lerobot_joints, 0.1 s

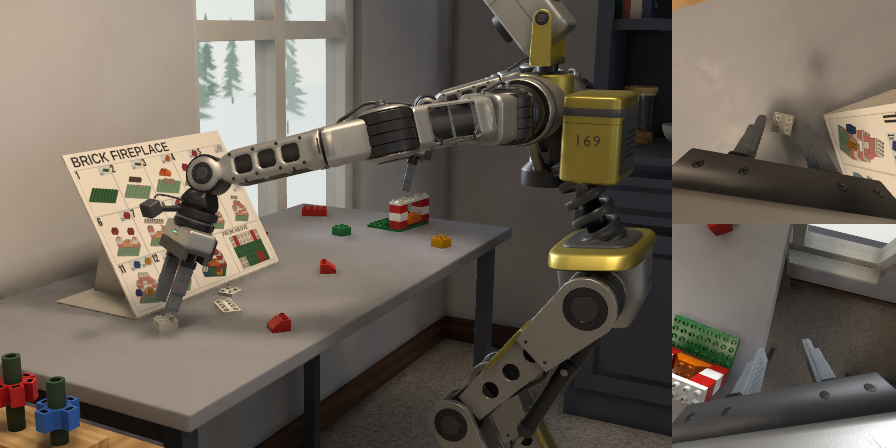R joints 105 63 -120 94 -84 61 3, 494 -349 72, 21 10 -97, 43 -90 0, 50. L joints 88 75 -105 58 -97 59 45, 445 679 53, 20 32 -93, 84 -54 0, 50. Torso joints 309. Base. Camera -439 1731 479, 47 -86 -22, -88 -48 0
{"right_j1.pos": 105.5, "right_j2.pos": 63.5, "right_j3.pos": -119.7, "right_j4.pos": 93.8, "right_j5.pos": -84.5, "right_j6.pos": 60.5, "right_j7.pos": 2.5, "right_grip.pos": 45, "left_j1.pos": 88.5, "left_j2.pos": 75.1, "left_j3.pos": -105.5, "left_j4.pos": 57.5, "left_j5.pos": -96.9, "left_j6.pos": 59.0, "left_j7.pos": 44.6, "left_grip.pos": 45, "t1.pos": 309.2, "forward.pos": 0.0, "left.pos": 0.0, "turn_left.pos": 0.0}

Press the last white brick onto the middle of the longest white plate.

{"right_j1.pos": 105.5, "right_j2.pos": 63.4, "right_j3.pos": -119.7, "right_j4.pos": 93.9, "right_j5.pos": -84.5, "right_j6.pos": 60.5, "right_j7.pos": 2.6, "right_grip.pos": 45, "left_j1.pos": 88.5, "left_j2.pos": 75.1, "left_j3.pos": -105.5, "left_j4.pos": 57.5, "left_j5.pos": -96.9, "left_j6.pos": 59.0, "left_j7.pos": 44.6, "left_grip.pos": 45, "t1.pos": 309.2, "forward.pos": 0.1, "left.pos": 0.0, "turn_left.pos": 0.0}
